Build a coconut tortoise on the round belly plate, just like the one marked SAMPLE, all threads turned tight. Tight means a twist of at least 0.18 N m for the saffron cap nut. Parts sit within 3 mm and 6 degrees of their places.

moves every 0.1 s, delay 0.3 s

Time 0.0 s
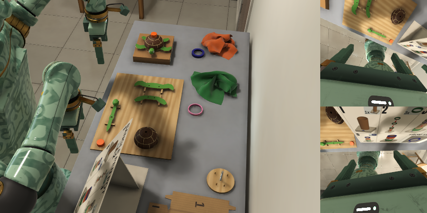C548 R444693399500600500502500400110e429656330 L455680477500600500502500400110e426634543

hold
R503494500 L504505500500505500500
R509486500 L511513500500513500500
R517477500 L519522500500522500500
R523470500 L525530501500530500500
R524467501 L529535501500535500500
R522470501 L530536500500536499500
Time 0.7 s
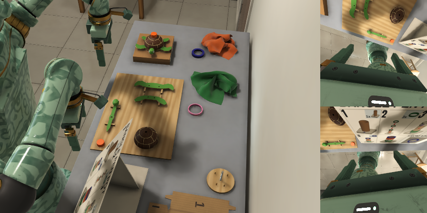C548 R448688399500600500502500400110e429652332 L459686477499600500484500401110e430639542

R517476500 L530536500500536499500
R512483500 L530536500500536499500
R507490500 L528533500500534499500e513542492
L525529501500530499500
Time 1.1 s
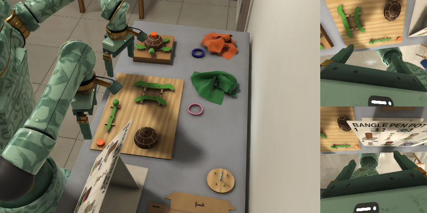C548 R457675399500600500502500400110e429644337 L472700477499600500437500422110e438655540

L519523501500523499500
L514516500500517499500
L508509500500510499500
L503504500500504500500
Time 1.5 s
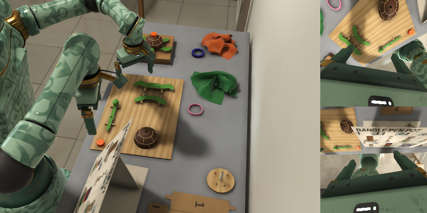C548 R459673399500600500502500400110e429642338 L483714477499600500409499458110e443670537

hold
hold
hold
hold
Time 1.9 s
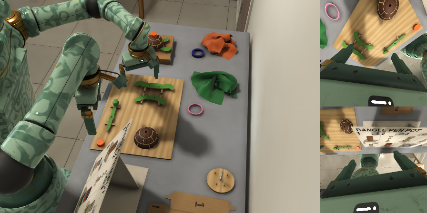C548 R459673399500600500502500400110e429642338 L485716477499600500407499464110e443673535

L499499500
L499498500
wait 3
B499502497
B498507489
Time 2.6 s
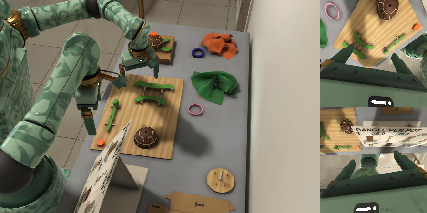C548 R459673399500600500502500400110e429642338 L484715477499600500407499464110e443673535

B496515479
B494523468
B492530458
B491536448
B490542440
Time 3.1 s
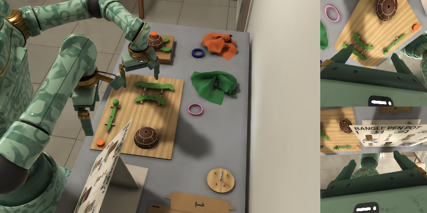C548 R455673399500600500496500400110e421642339 L485715475499600500405499469110e447673536

B489548433
B489552428
B488555423
B488556421
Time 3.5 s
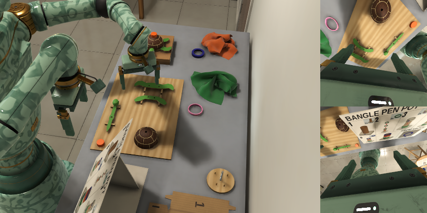C548 R442673399500600500479500402110e399642346 L484715469499600500401499486110e457673535

B488557420
B487557420
B487556422
B488552426
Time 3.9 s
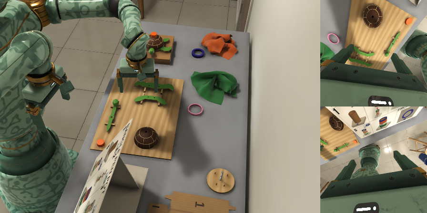C548 R425673403500600500457500410110e371642361 L482715462499600500400499509110e472673532

B489549431
B490545437
B491539445
B492532455
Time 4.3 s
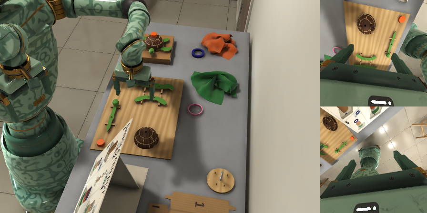C548 R410673411500600500439500421110e349642381 L479715455500600501405499530110e484673526

B493525465
R499500499 B495518475
B498510485
hold
